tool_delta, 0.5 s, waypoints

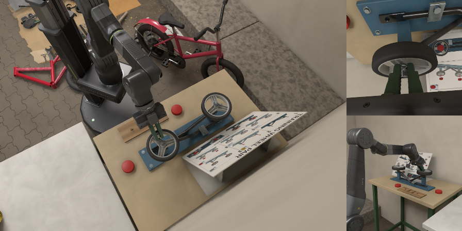R -33 810 288, 33 75 -57, 86 0 51, 10. Camera 964, 3 91 42, 100 -3 0

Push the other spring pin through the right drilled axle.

R497500503500500500490
